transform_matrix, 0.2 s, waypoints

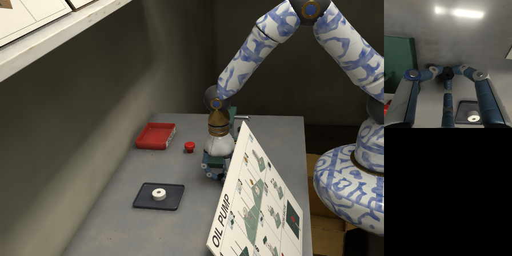R 486 119 19, 0 0 -100, 23 97 0, 21, tips 0 -20 146, 16 9 146, -16 9 146. Base. Camera 116 1060 721, 38 -80 -47, -92 -40 -8
matrix: -0.973 0.229 0.001 0.486 0.229 0.973 0.004 0.119 0.000 0.004 -1.000 0.019; gripper: 0.021; thumb: 0.000 -0.020 0.146; index: 0.016 0.009 0.146; middle: -0.016 0.009 0.146
base: 0.000 0.000 0.000

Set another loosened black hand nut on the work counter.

matrix: -0.973 0.231 0.005 0.486 0.231 0.973 0.005 0.119 -0.003 0.006 -1.000 0.015; gripper: 0.006; thumb: 0.000 -0.011 0.142; index: 0.007 0.002 0.141; middle: -0.007 0.003 0.141
